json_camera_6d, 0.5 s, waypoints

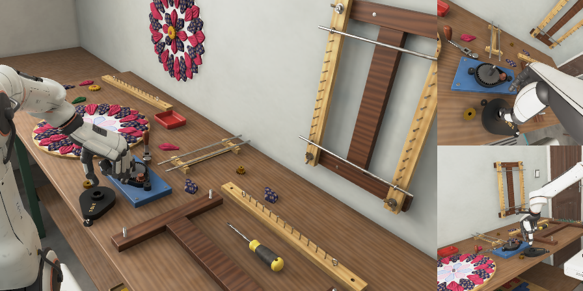R -306 94 1101, -7 86 50, 98 -4 21, 36, tips 21 27 177, 21 106 178, 9 62 106, -14 57 94, -30 55 84. Base. Camera 1524, 5 -86 -50
{"arm": {"position": [-0.306, 0.094, 1.101], "rotation": [-0.195, -0.501, 0.843, 0.978, -0.036, 0.205], "gripper": 0.036, "thumb": [0.021, 0.027, 0.177], "index": [0.021, 0.106, 0.178], "middle": [0.009, 0.062, 0.106], "ring": [-0.014, 0.057, 0.094], "little": [-0.030, 0.055, 0.084]}, "base": [0.000, 0.000, 0.000]}

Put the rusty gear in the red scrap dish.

{"arm": {"position": [-0.279, 0.077, 1.116], "rotation": [-0.363, -0.484, 0.796, 0.930, -0.129, 0.345], "gripper": 0.012, "thumb": [0.021, 0.040, 0.176], "index": [0.022, 0.086, 0.177], "middle": [0.009, 0.062, 0.105], "ring": [-0.014, 0.057, 0.094], "little": [-0.030, 0.056, 0.084]}, "base": [0.000, 0.000, 0.000]}
